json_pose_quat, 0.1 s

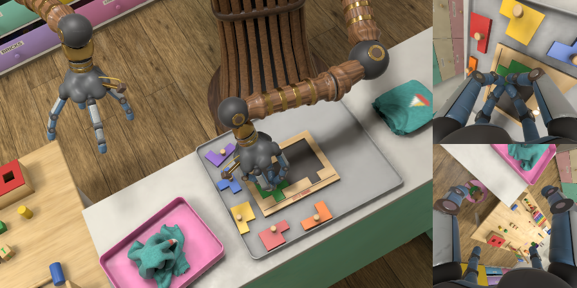R 610 -516 1097, 36 -19 -91, 33 -89 32, 195, tips 0 -110 179, 109 0 179, 0 109 179, -109 0 179. L 747 -47 870, 31 26 -91, -3 -96 -28, 13, tips 0 20 175, 13 0 173, 0 -13 173, -13 0 173. Camera 1368 -42 2202, -50 -10 -86, 7 98 -16
{"right": {"position": [0.610, -0.516, 1.097], "rotation": [0.132, 0.958, 0.196, 0.161], "gripper": 0.195, "thumb": [0.000, -0.110, 0.179], "index": [0.109, 0.000, 0.179], "middle": [0.000, 0.109, 0.179], "ring": [-0.109, 0.000, 0.179]}, "left": {"position": [0.747, -0.047, 0.870], "rotation": [0.137, -0.978, 0.035, -0.155], "gripper": 0.013, "thumb": [0.000, 0.020, 0.175], "index": [0.013, 0.000, 0.173], "middle": [0.000, -0.013, 0.173], "ring": [-0.013, 0.000, 0.173]}}

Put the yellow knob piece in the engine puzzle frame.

{"right": {"position": [0.610, -0.516, 1.098]}, "left": {"position": [0.753, -0.054, 0.886], "rotation": [0.126, -0.973, 0.104, -0.164], "gripper": 0.028, "thumb": [0.000, 0.025, 0.179], "index": [0.025, 0.000, 0.178], "middle": [0.000, -0.025, 0.178], "ring": [-0.024, 0.000, 0.179]}}
